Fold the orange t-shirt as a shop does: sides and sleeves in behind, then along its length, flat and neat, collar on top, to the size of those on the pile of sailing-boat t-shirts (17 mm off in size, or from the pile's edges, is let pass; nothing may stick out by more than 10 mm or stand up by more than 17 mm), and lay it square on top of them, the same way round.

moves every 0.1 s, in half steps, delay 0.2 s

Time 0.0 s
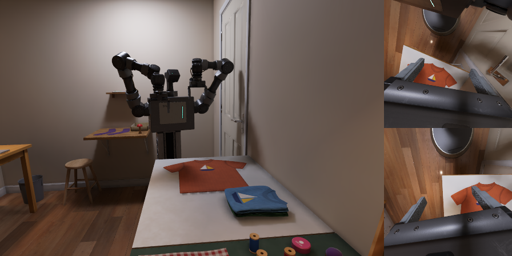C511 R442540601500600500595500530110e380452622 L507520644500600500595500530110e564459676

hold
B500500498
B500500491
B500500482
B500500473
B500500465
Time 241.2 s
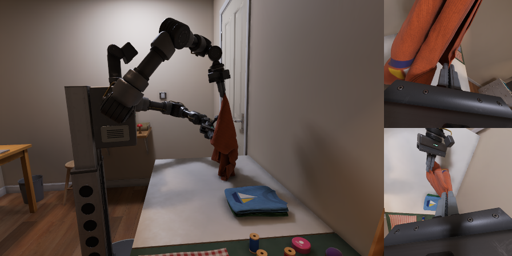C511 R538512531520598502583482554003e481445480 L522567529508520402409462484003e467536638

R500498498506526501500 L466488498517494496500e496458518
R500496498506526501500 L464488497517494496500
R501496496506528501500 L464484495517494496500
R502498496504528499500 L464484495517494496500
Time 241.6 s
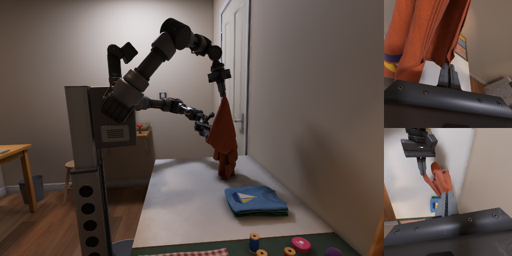C511 R538512531519598502591481537003e482446480 L516565528513530405409466477003e466529642

R502498498504528499500 L464482495515496496500
R502496498506528501500 L466482498514494498500
R502496498506530501500 L466480496514492502500
R502496496506530501500 L466480496515492506500
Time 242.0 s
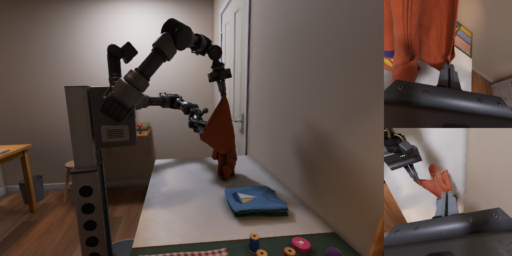C511 R539511530520598502596480517003e483446480 L508561527518540410409471469003e465522644

R501498494506532501500 L467478492513490512500
R503496492506536501500e494496501 L465474492510486519500
R503496492504536499500e492496503 L465472490507484523500
R503494492504536499500e496498503 L465468488507484523500
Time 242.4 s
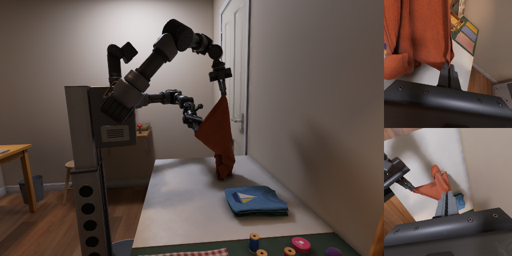C511 R539511529520598501598480493003e484447480 L501557526521549415415467460003e465513643

R503494490506536499500e498498500 L464466485507486523500
R506496487506538499500e494496499 L466462484507486523500
R506496485506538499500e496496499 L468462482507484525500
R506494487504536501500e496498503 L468460482507484525500
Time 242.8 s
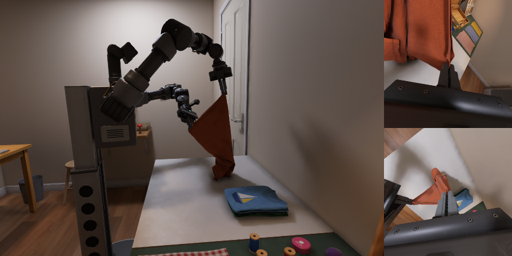C511 R540510527521598500592480467003e483446480 L494549523521556420426456449002e467502640

R506494487504536501500e494496501 L470460482507486523500
R503496488506536499500e496496498 L472460482507486523500
R504496486506536499500e501500496 L474460483509484523500
R504496486506536499500e500500498 L476460483509484523500
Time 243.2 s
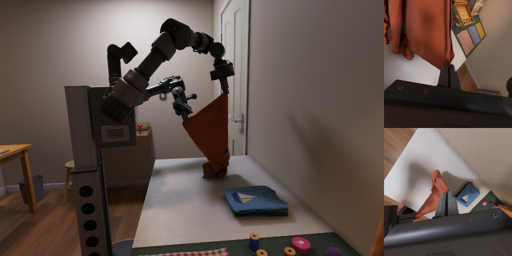C511 R541509524520598498581482444003e482446480 L488541520519564426440447439002e467488633

R504496486504534499500e496496499 L480460483507484521500
R503496488504532499500e496496499 L482460486506484519500
R503496488504530499500 L482460486506484515500
R504498486504528499500 L484460486506482515500
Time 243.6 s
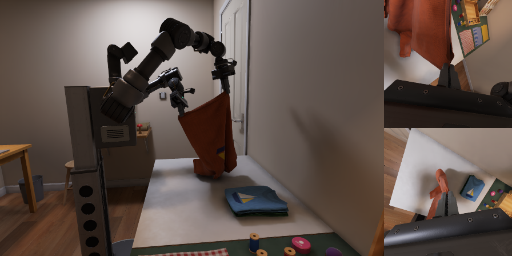C511 R542508522521598496564484425003e481445480 L484533516518571431456443430002e465475626

R502498486504528499500 L484460484506482515500e480444467
R504498484504528499500e494494499 L486460484506482515500
R504496486502528498500e490494499 L486460484506482513500
R502496488502528498500 L486458484506484513500
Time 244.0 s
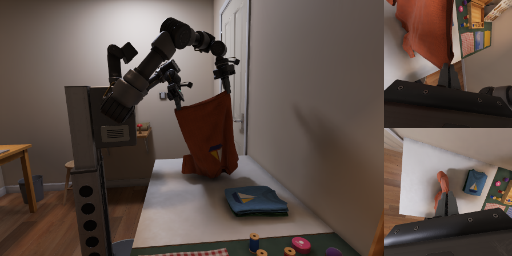C511 R543508519521598495547486413003e482445478 L480525513518576437472443423002e461464619

R502496488504528499500 L488458484506484515500
R502498486504526499500 L490462485506484515500
R504498484502524498500e493494495 L492466485504484513500
R502498488502522498500e490492499 L492468487505486511500
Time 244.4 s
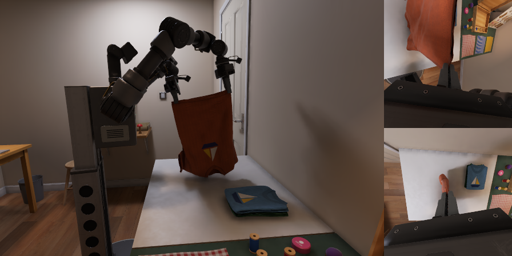C511 R543507516521598494529488405003e482445477 L478516510518580443487444418002e458456612

R499496492502520498500 L493470491505488509500
R499498492502516498500 L493472493503490508500
R503498492502514498500 L497478492503492506500
R503500492502512500500 L499482492503494506500
